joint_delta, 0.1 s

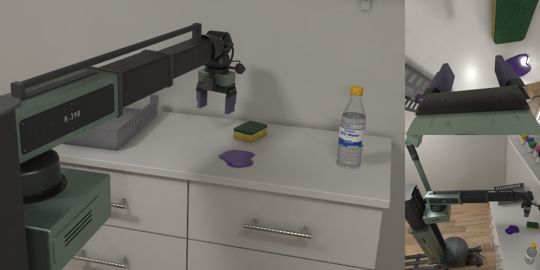R joints 11 205 205 0 -90 7, 846 -149 94, 0 0 -100, -30 -95 0, 84. Torso joints 687. Base. Camera -842 -580 646, 90 25 -35, 28 -96 2

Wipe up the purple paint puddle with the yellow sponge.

R528509509500505487500 B500500500
